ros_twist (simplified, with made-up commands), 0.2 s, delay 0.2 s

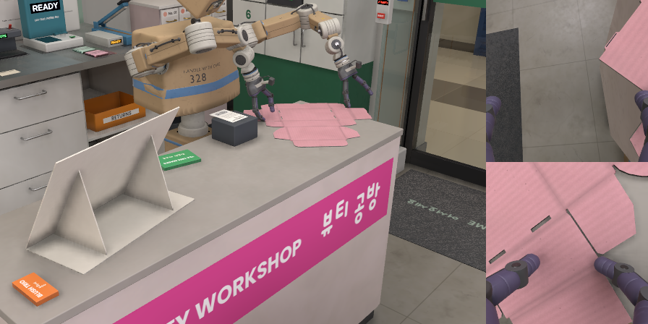R 362 49 24, 28 27 -92, 16 -96 -23, 53, tips 0 -35 146, 0 35 146. L 520 442 23, 54 8 -84, -8 -99 -14, 126, tips 0 75 146, 0 -74 147. Base. Camera 1692 -1566 775, -61 68 -41, 74 67 0

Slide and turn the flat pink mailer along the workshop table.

right_twist: {linear: {x: 0.000, y: 0.000, z: 0.000}, angular: {x: 0.00, y: 0.00, z: 0.00}}
right_gripper: {position: 0.055}
right_thumb: {thumb_x: 0.000, thumb_y: 0.000, thumb_z: 0.000}
right_index: {index_x: 0.000, index_y: 0.000, index_z: 0.000}
left_twist: {linear: {x: -0.004, y: -0.004, z: 0.000}, angular: {x: 0.00, y: 0.00, z: 0.00}}
left_gripper: {position: 0.126}
left_thumb: {thumb_x: 0.000, thumb_y: -0.005, thumb_z: 0.004}
left_index: {index_x: 0.000, index_y: 0.000, index_z: 0.000}
cmd_vel: {linear: {x: 0.000, y: 0.000}, angular: {z: 0.00}}
